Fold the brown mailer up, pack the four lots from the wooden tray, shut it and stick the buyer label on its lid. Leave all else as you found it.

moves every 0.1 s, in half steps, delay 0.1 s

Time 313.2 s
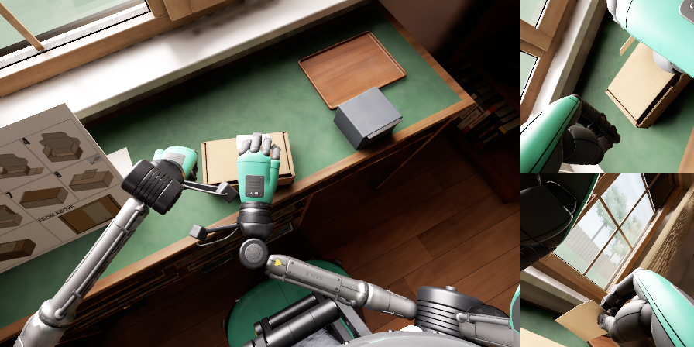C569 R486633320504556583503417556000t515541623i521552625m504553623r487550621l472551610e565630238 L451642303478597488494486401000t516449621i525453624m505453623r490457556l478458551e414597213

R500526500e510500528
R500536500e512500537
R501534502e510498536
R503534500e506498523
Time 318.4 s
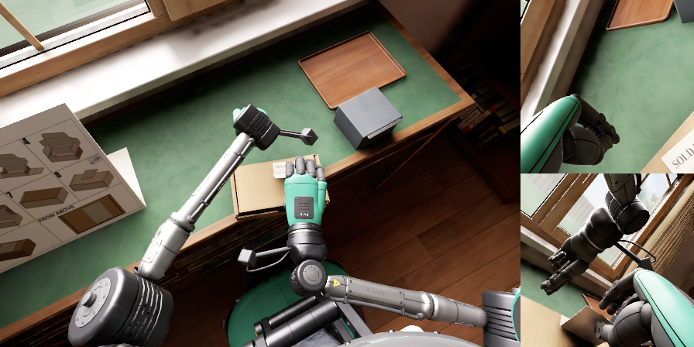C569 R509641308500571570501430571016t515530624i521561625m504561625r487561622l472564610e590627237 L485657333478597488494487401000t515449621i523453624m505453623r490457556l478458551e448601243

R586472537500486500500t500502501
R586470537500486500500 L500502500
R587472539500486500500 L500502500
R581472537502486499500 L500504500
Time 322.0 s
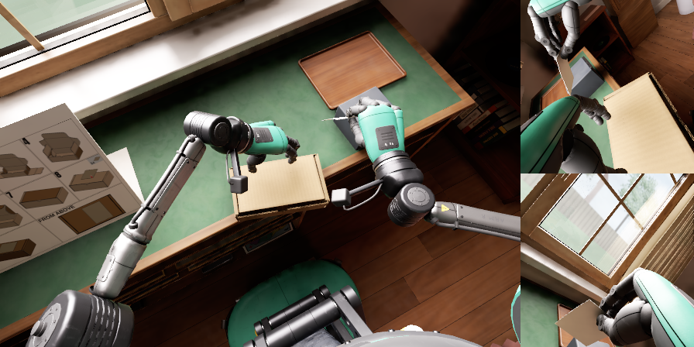C569 R538627333489571570489429570000t516539623i521550625m504550625r487547622l472549609e627599255 L497650316500600500405500470072t515497624i523409626m506409625r490460566l479461560e435600237

R503494513 L506524492500516500500
R503494513 L502530496
R502494509 L500524500
R501496504 L500514500
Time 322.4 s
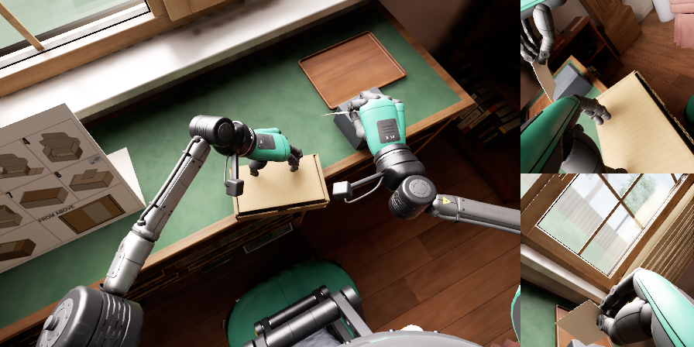C569 R539626336489571570489429570000t516539623i521550625m504550625r487547622l472549609e627598256 L498655315501600500402500480072t515497624i524409626m507410625r490460566l479461560e438601238

hold
hold
hold
L500506500500500500500
hold
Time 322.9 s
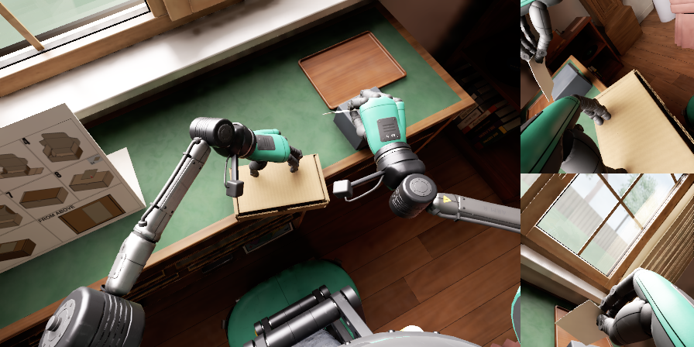C569 R539626336489571570489429570000t516539623i521550625m504550625r487547622l472549609e627598256 L498655315501600500402501480072t515497624i523410626m506410625r490460566l479461560e438601238

L499508498500502497500
L494508505500498497500t500500501
L486508517502492499500
L479508528500488500500
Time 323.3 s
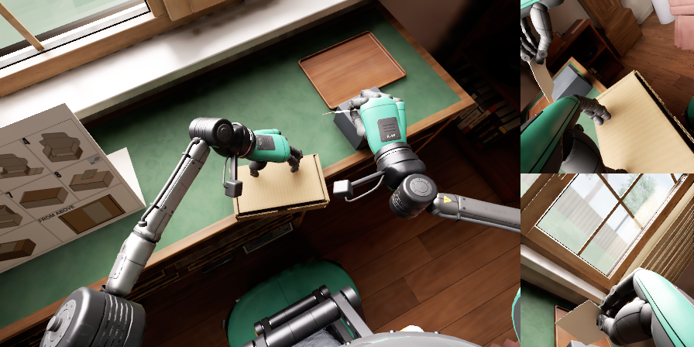C569 R539626336489571570489429570000t516539623i521550625m504550625r487547622l472549609e627598256 L498655315502600500402502480073t516498624i523409626m506409625r490460566l479461560e439601238

L474508532502486499500
L476508533502486499500t494501500
L476508533502488499500
L476508533502488499500t493501499
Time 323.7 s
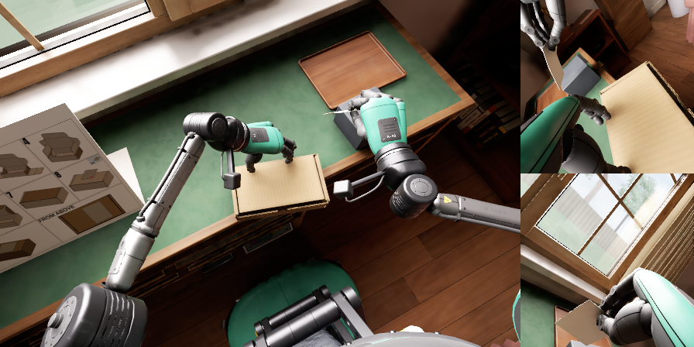C569 R539626336489571570489429570000t516539623i521550625m504550625r487547622l472549609e627598256 L494655320502600500404502471072t519497625i523409626m506409625r490460566l479461560e439600239

L477506532502488499500t492500499
L477506532502486499500
L477504532503486497500t496500500
L480500532502486499500t502500500
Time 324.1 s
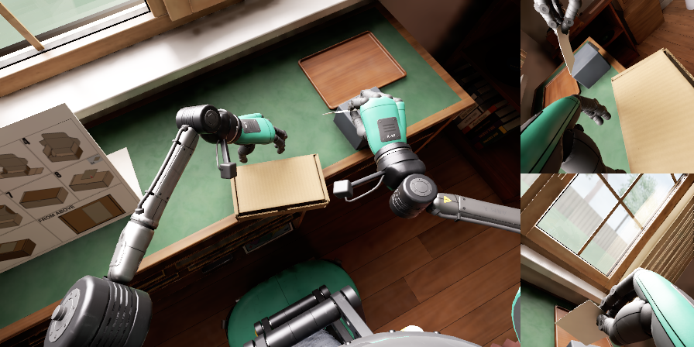C569 R539626336489571570489429570000t516539623i521550625m504550625r487547622l472549609e627598256 L490657327501600500407501463073t512497624i523409626m506409625r490460566l479461560e441599242

L480502530502488499500t503500500
L482506531500488500500t503500500
L480508530500486500500
L485506526501488502500t501500500
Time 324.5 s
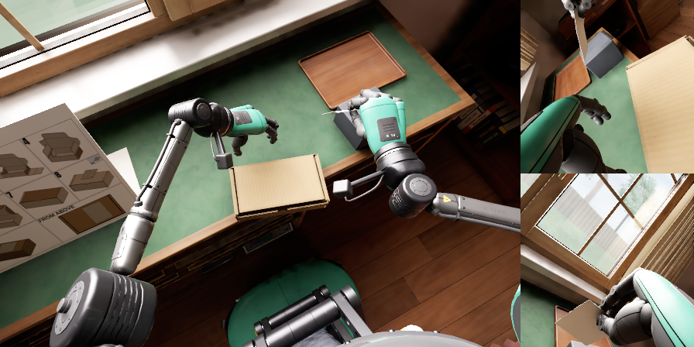C569 R539626336489571570489429570000t516539623i521550625m504550625r487547622l472549609e627598256 L486657333502600501411503455073t514497624i523409626m506409625r490460566l479461560e444597244

hold
hold
hold
hold
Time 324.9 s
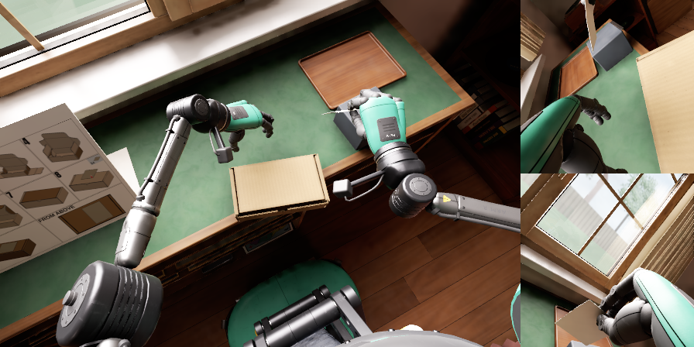C569 R539626336489571570489429570000t516539623i521550625m504550625r487547622l472549609e627598256 L484658336502600501413502451073t515497624i523409626m506409625r490460566l479461560e445596246

L502464490500502500500
L506434476503508500500
L516434445508518504500
L528462412509526505500
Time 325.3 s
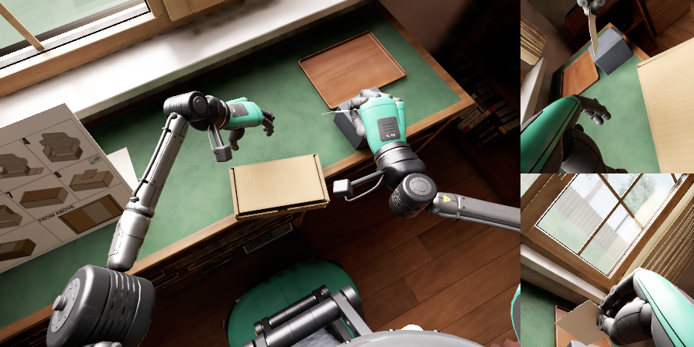C569 R539626336489571570489429570000t516539623i521550625m504550625r487547622l472549609e627598256 L485652334502600502412503452073t515497624i523409626m506409625r490460566l479461560e442596244

L536480394511532507500
L539486391511532507500
L543496393511532507500e458516447
L546504393509530505500e466514450
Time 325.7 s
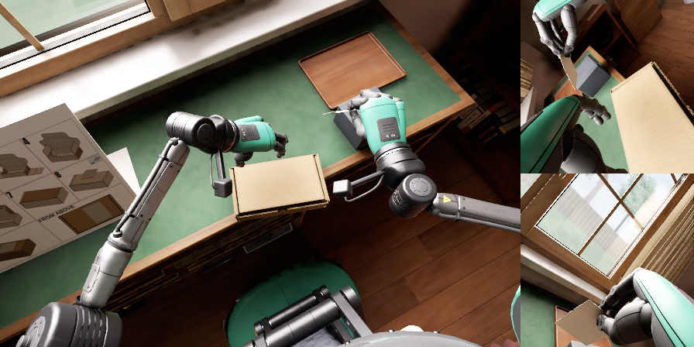C569 R539626336489571570489429570000t516539623i521550625m504550625r487547622l472549609e627598256 L491646316498599511405501470073t515497624i523409626m506409625r490460566l479461560e431601232

L548508395509528505500e474514454
L548512395508526504500e480514454
L539526400505520503500
L528540409503512503500
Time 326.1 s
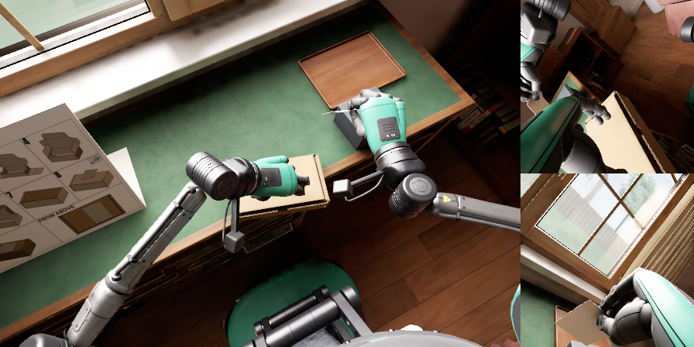C569 R539626336489571570489429570000t516539623i521550625m504550625r487547622l472549609e628598256 L500647296497598519401499489073t515497624i523409626m506409625r490460566l479461560e425604222

L517556439
L508562472500502500500
L500560500
L497548515
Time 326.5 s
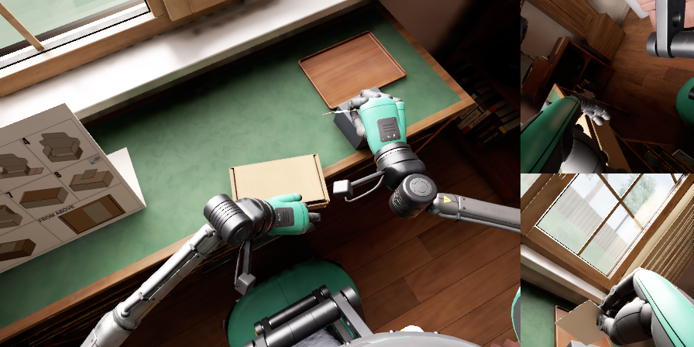C569 R539626336489571570489429570000t516539623i521550625m504550625r487547622l472549609e627598256 L504657283497598521400498494073t515497624i523409626m506409625r490460566l479461560e424607215

L495530525
L496510532500498500500
L498498538502492499500
L502498543500488500500
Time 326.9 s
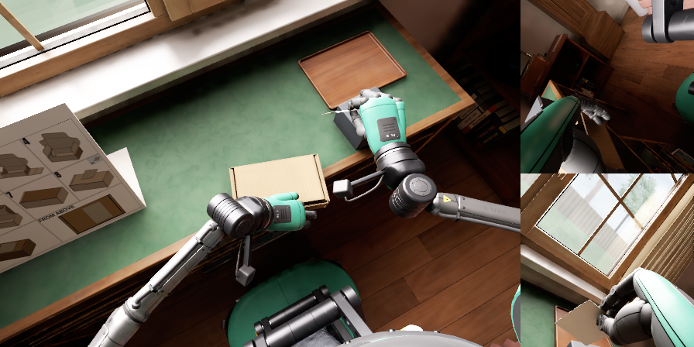C569 R539626336489571570489429570000t516539623i521550625m504550625r487547622l472549609e627598256 L503664287497598520400498494073t515497624i523409626m506409625r490460566l479461560e426609216

L503500544500486500500
L500498544500486500500
L498498544502486499500
L496498545502486499500
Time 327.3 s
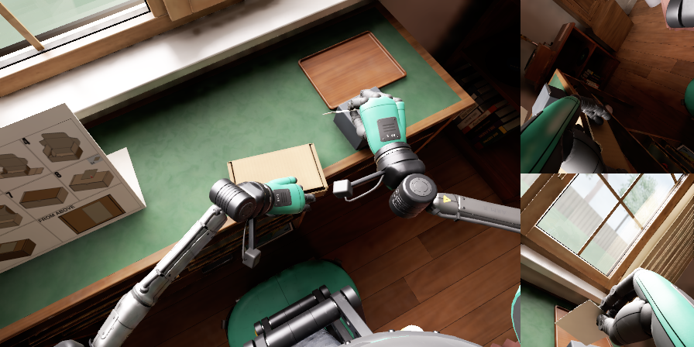C569 R539626336489571570489429570000t516539623i521550625m504550625r487547622l472549609e627598256 L504664296495598520401498486073t515497624i523409626m507409625r490460566l479461560e430609221

L496500545501484502500
L498500544501484502500
L495500544500486500500
L492498543500486500500
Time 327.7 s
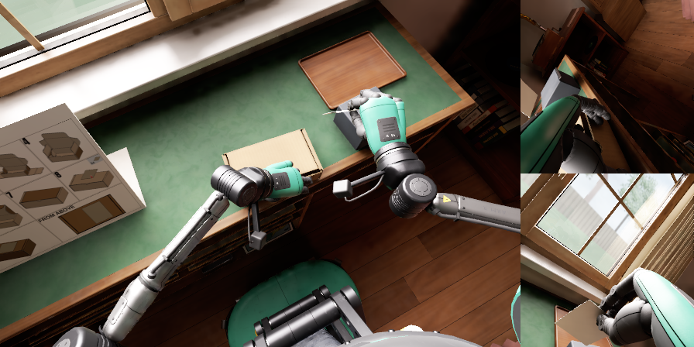C569 R539626336489571570489429570000t516539623i521550625m504550625r487547622l472549609e627598256 L503664306493598519403498474073t515497624i523409626m507409625r490460566l479461560e434609226

L492498543500486500500
L494496539502486499500
L500478516m499500500
L505456491501496502500
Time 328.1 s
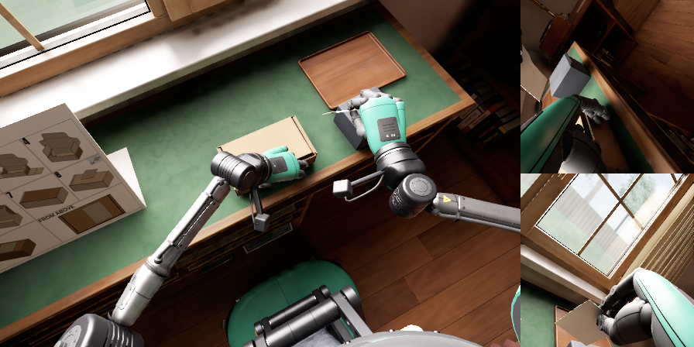C569 R539626336489571570489429570000t516539623i521550625m504550625r487547622l472549609e627598256 L501663313492598518406498466073t515497624i523409626m507409625r490460566l479461560e437608229

L500428487500498500500
L484416500497496500500
L447430521492494496500m501500500
L412460535486490493500
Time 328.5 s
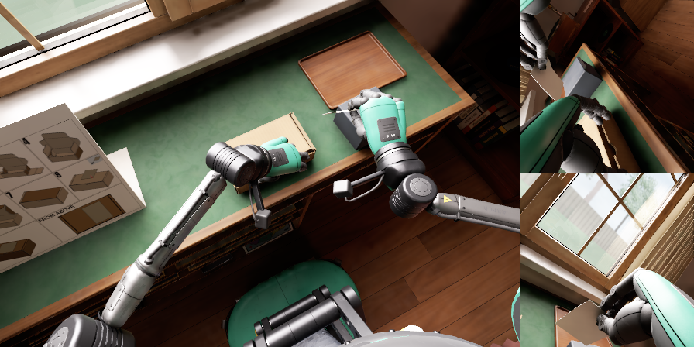C569 R539626336489571570489429570000t516539623i521550625m504550625r487547622l472549609e627598256 L501651312491598518407498463073t515497624i523409626m506409625r490460566l479461560e433606229

L388478544483486489500
L387478545483486489500
L388478544484486490500
Rt501510496m500495498 L398478541485486492500
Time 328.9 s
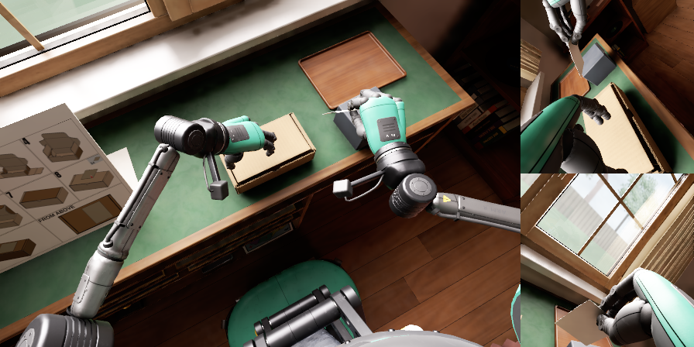C569 R539626336489571570489429570000t516539623i521550625m504550625r487547622l472549609e627598256 L481645319497600507410500456073t515497624i523409626m507409625r490460566l479461560e429600231

L434486527
L473494512496496498500
L497500500
hold
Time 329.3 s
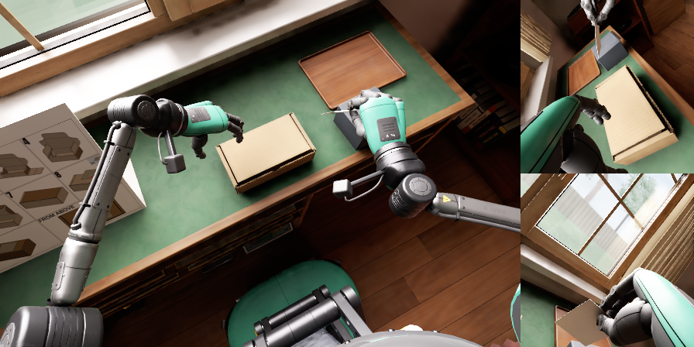C569 R539626336489571570489429570000t516539623i521550625m504549625r487547622l472549609e627598256 L467642325501600500413501451073t515497624i523409626m507409625r490460566l479461560e428596234

hold
R462502508506494500500 L498502504498500501500
R425506516512486498500 L496502508496502501500
R402506520516480497500 L496502511494502502500
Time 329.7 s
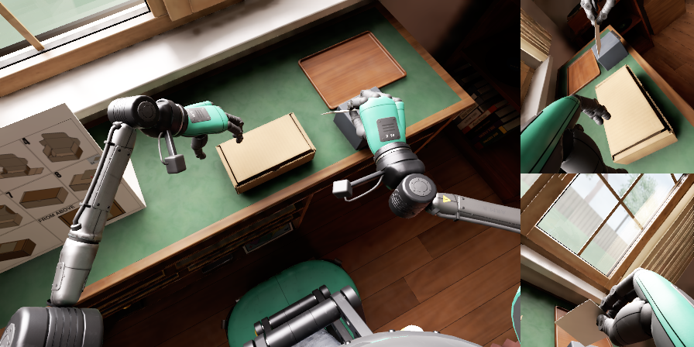C569 R537626336488570570488429569000t516539623i521550625m504549625r487547622l472549609e626600256 L467642325500600500413500450073t515497624i523409626m507409625r490460566l479461560e428596234

R402508517516480497500 L496504508494502502500
R409514503513482497500 L496502508494500502500
R418520486512482498500e450538508 L496502508494500502500
R424526472512484498500e457530502 L496502508496502501500
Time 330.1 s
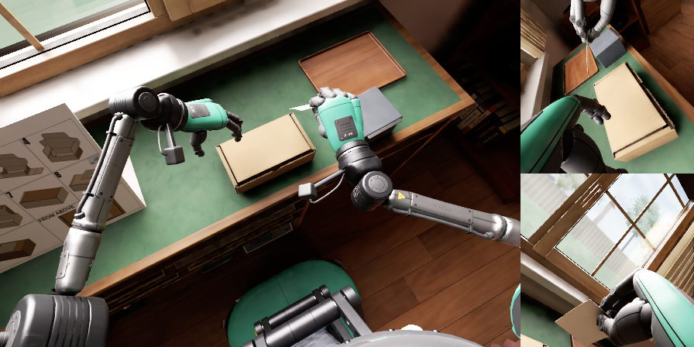C569 R518628340481563575479422559000t516539623i521550625m504549625r487547622l472549609e613612259 L466643326499600496413497451073t515497624i523409626m507409625r490460566l479461560e430595238

R429530468510486499500e456528498 L496502508496502501500
R428530467510486499500e454528494 L496500508496502501500
R433530470509486498500e458526496 L496502508494500502500
R456520479e473516499
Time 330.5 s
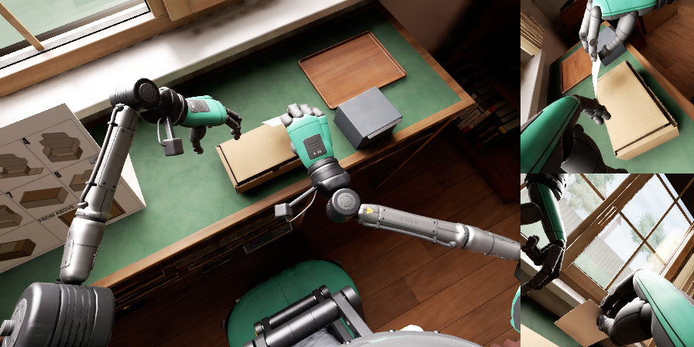C569 R503633334474557578473419551000t516539623i521550625m504549625r487547622l472549609e604618259 L466643328498600492412495452073t515497624i523409626m507409625r490460566l479461560e433593241

R482508491503496500500
hold
hold
hold
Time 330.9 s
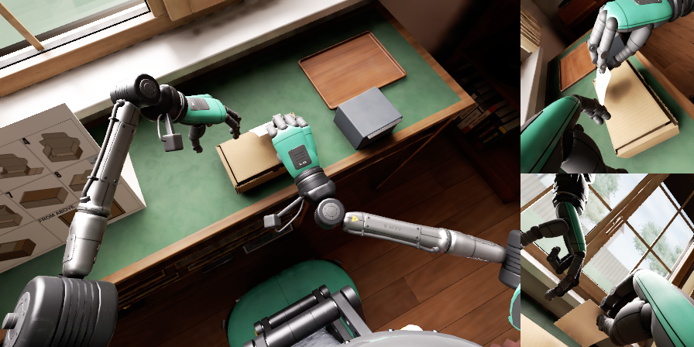C569 R497635331472555578470417547000t516539623i521550625m504549625r487547622l472549609e600621258 L465644329497600490412493452073t515497624i523409626m507409625r490460566l479461560e434592242

hold
hold
L497500500
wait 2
L500500500
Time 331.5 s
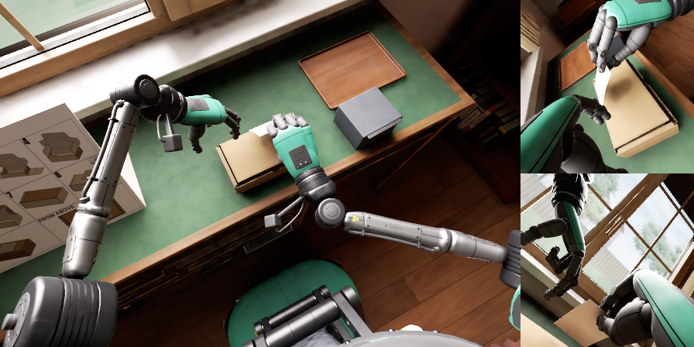C569 R497635331472555578470417548000t516539623i521550625m504549625r487547622l472549609e601620258 L465644329497600490412493452073t515497624i523409626m507409625r490460566l479461560e434592242

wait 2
R499514498 L503500500
R499526498 L504500499
R499530498
R499524498 L502500499
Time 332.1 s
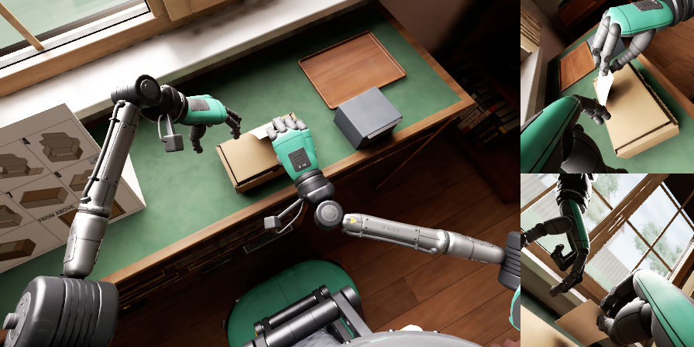C569 R497639331472555578470417548000t516539623i521550625m504549625r487547622l472549609e600621258 L466644329497600490412493452073t515497624i523409626m507409625r490460566l479461560e434592242

R502518493 L503500500
R505514491 L504500499
R508512488499502498500 L504500499
R505514488 L504500499
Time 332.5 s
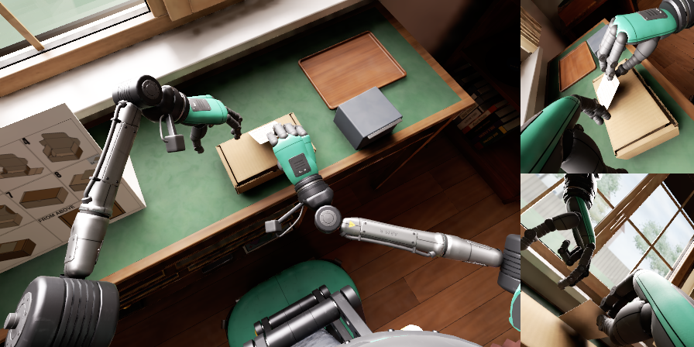C569 R497643330472555578470417548000t516539623i521550625m504549625r487547622l472549609e600621257 L466644329497600490412493452073t515497624i523409626m507409625r490460566l479461560e434592242

R504514486496500498500
R504516489 L503500500500502500500
R505514491493500498500 L503500500
R504516492492500496500 L504500499
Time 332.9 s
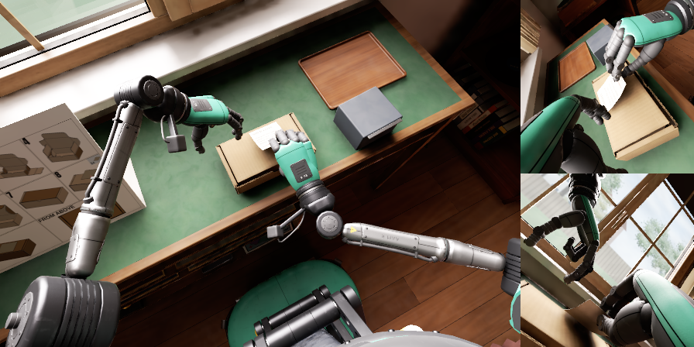C569 R498645327473557577469419549000t516539623i521550625m504549625r487547622l472549609e601621256 L467644329497600490412493453073t515497624i523409626m507409625r490460566l479461560e434592242

R505514493489500496500
R503516495486500493500 L503500497
R503514495482500491500 L503500500
R500514494482500491500 L510502502
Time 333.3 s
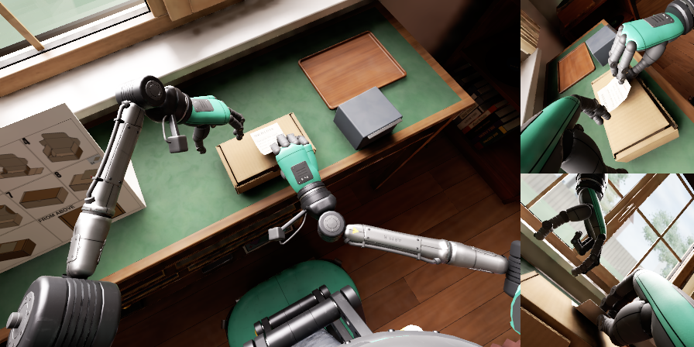C569 R499649326475565572466424556000t516539623i521550625m504549625r487547622l472549609e601621255 L467644328497600491412493453073t515497624i523409626m507409625r490460566l479461560e434592242

R502508496488500495500 L533510514
L562518524
R502500499 L578528531
L574532529
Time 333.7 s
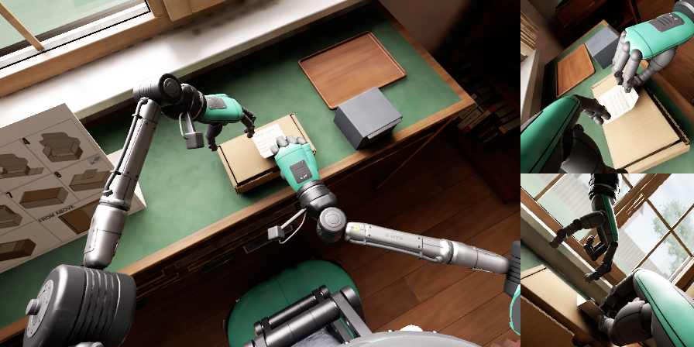C569 R499651325477570567464430561000t516539623i521550625m504549625r487547622l472549609e601621254 L475647332498599490412493453073t515497624i523409626m507409625r490460566l479461560e439592245

L548524520
hold
hold
hold
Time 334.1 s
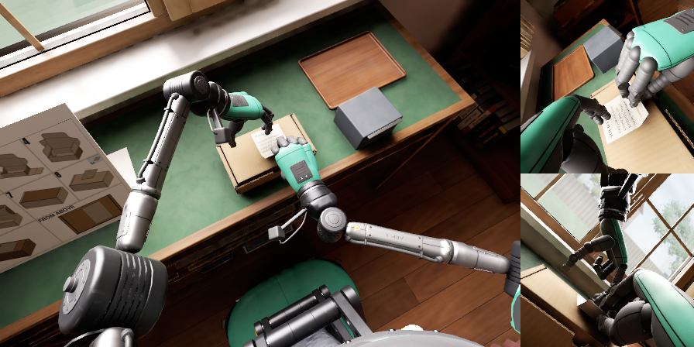C569 R499651325477570567464430561000t516539623i521550625m504549625r487547622l472549609e601621254 L484651335497599490412493453073t515497624i523409626m507409625r490460566l479461560e448591250

hold
L502502499
L504514499
L507526499
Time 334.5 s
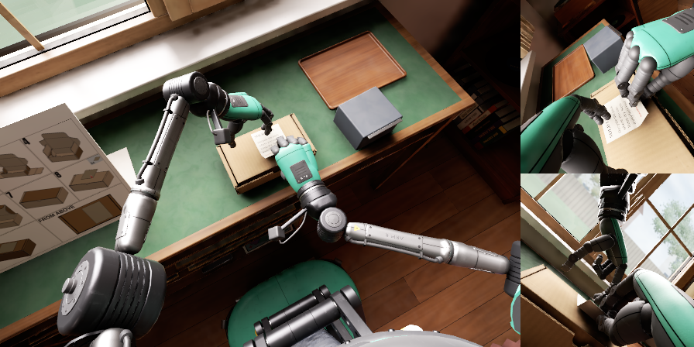C569 R499651325477570567464430561000t516539623i521550625m504549625r487547622l472549609e601621254 L484651335497600490412493453073t515497624i523409626m507409625r490460566l479461560e448592250

L506526500
L503520500
L499516498
Rt500510497 Lm499498501
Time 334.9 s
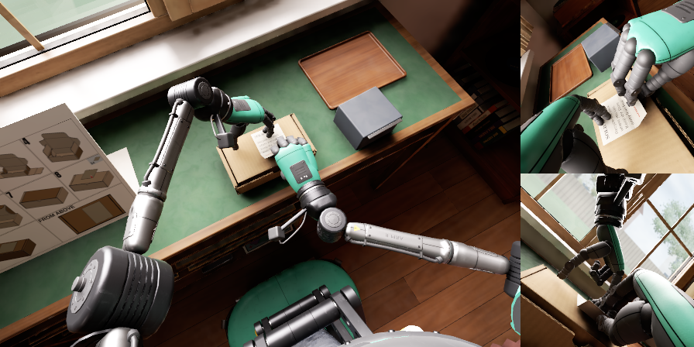C569 R499651325477570567464430561000t516539623i521550625m504549625r487547622l472549609e601621254 L485655335498600491412494453072t515497624i523410626m507411625r490460566l479461560e450592250

Lm499497501
Li501499500
L499514498m499496501
hold
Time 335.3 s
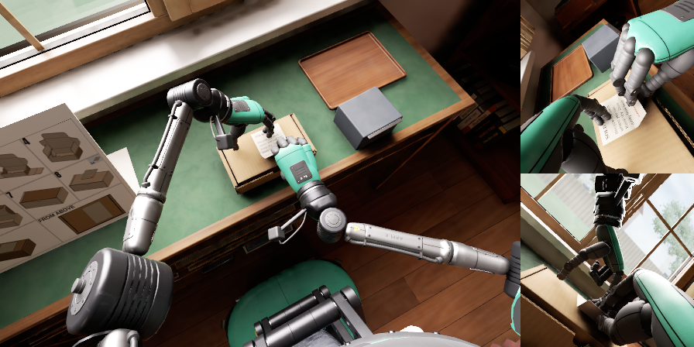C569 R499651325477570567464429561000t516539623i521550625m504549625r487548622l472549609e601621254 L485655335499600492412495453071t515497624i524410626m507411624r490460566l479461560e450593250

Lm499495501
L497514497
Rt500511496i499492497m501495497 Li500498499m499495502
Lm499494502
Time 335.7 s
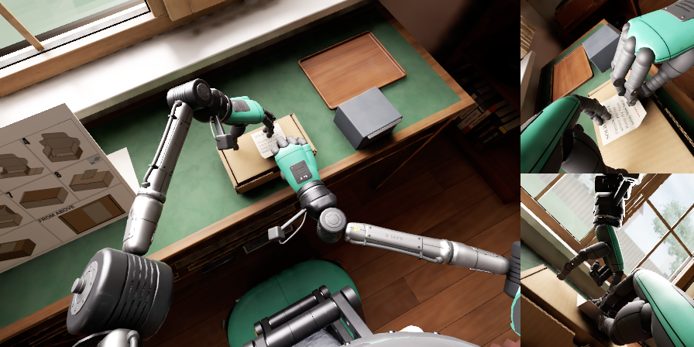C569 R499651325477570567464429561000t516539623i521550625m504549625r487548622l472549609e601621254 L485655335499600492412495453072t515497624i524410626m507411624r490460566l479461560e450593250

hold
R500498503495500497500t500506498i500496499m500497499 Li500500501
R500496503484500493500t500501500i500501500m499500500 Li500501501m499493502
R500494506474500488500t500499500m500501500r500501500l500501500
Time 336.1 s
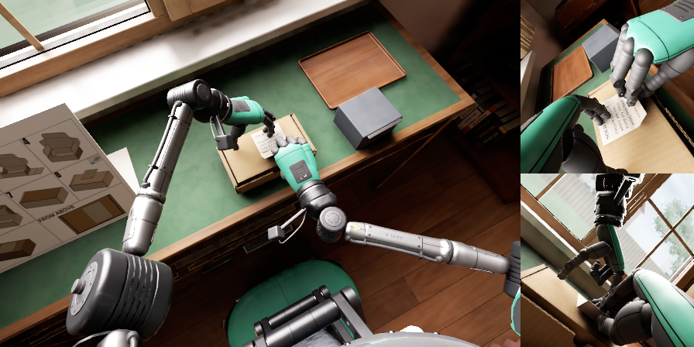C569 R499651325478572566463431563000t516538624i521550625m504549625r487548622l472549609e601621255 L485655335499600492412495453073t515497624i524408625m506411625r490460566l479461560e450593250

R498496507470500486500t500499500i500502500m500502500r500502500l500502500 Lm499493502
R495496509470500486500t500498500i500503500m500503500r500503500l500503500 L499516498
R495498509471500488500t499497500i500503500m500503500r500503500l500504500 Li500501500m499492502
R495498509471500488500t499492500i500509500m500511500r500511500l500509500e484494537
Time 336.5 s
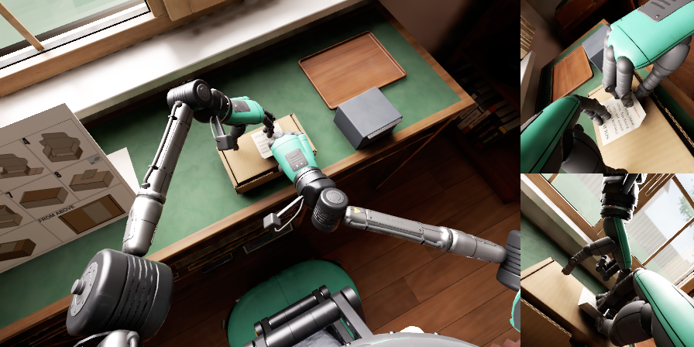C569 R499651326485585550458448575001t516536624i521553625m504552625r487550622l472552609e600621259 L485655335499600492412496453072t515497624i524409626m506411625r490460566l479461560e450593250

R496502511470500486500t499491500r501509499l500510500 Lm499491502
R500502506477500488500t499492500i500507500r501508499l499509500
R503500495486500493500r500505500l500506500 Lm499490502
R507498489t499496500
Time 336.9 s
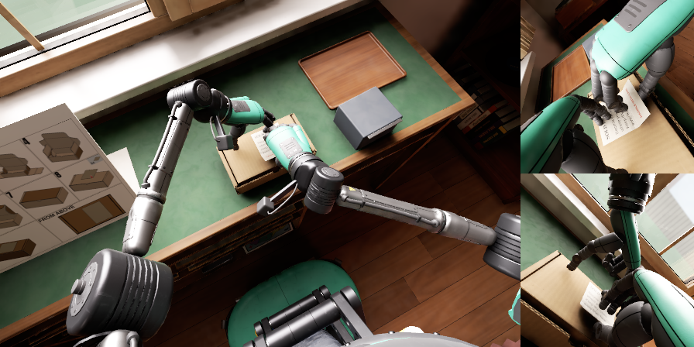C569 R498651326493593535454466582019t516528624i521561625m504562625r488560621l472563609e596620265 L485655335499600492412496453072t515497624i524409626m506411625r490460566l479461560e450593250

R508496485496500498500t499496500
R508498485t499499500 L497514497
R507500486t500504500
R507502489497500500500t500506500
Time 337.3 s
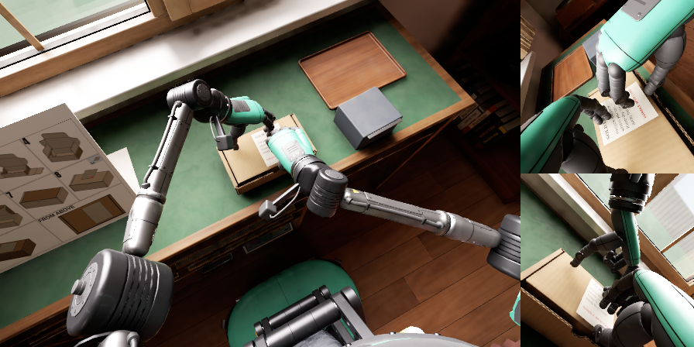C569 R500651323493594533454468582021t515526624i521562625m504562625r487563622l472565609e597620265 L485655335499600493412496453073t515497624i524410626m505408626r490460566l479461560e450593250

R507502486 Lm500493501
R505500491497500500500
hold
Lm500494501
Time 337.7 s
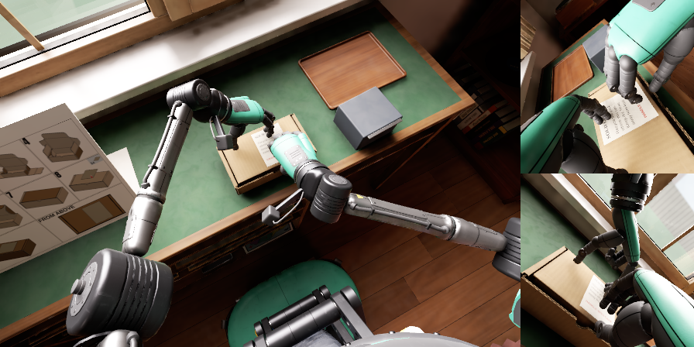C569 R501651320494595532454469583016t515531624i521562625m504562625r487563622l472565609e599620263 L485655335499600492412496453073t515497624i524409626m506408625r490460566l479461560e450593250

hold
hold
Lm500495501
hold
R500502503
hold
Lm500496502
R500500503
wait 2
R504482499t500493500i500507500m500507500r500507500l500507500 L499488496t500494500i500505500m500504500
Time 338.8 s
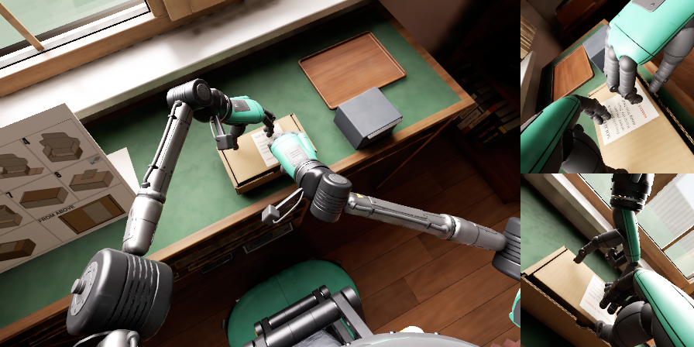C569 R501651321494595532454469583016t515531624i521562625m504562625r487563622l472565609e599620263 L485655335499600492412496453073t515497624i524410626m506408626r490460566l479461560e450593250

R515462496t500488500i500513500m500513500r500510500l500512500 L500466497t500488500i500510500m500511500
R540450501t500484500i500517500m500516500r500516500l500516500 L507464502500500503500t500488500i500511500m500511499
R563450507t500483500i500517500m500517500r500516500l501517500 L514482504t500489500i500511500m500511500
R576454520t500482500i500517500m500517500r500518500l501512500e574444514 L517498504503500500500t500501500i500500499m500501500
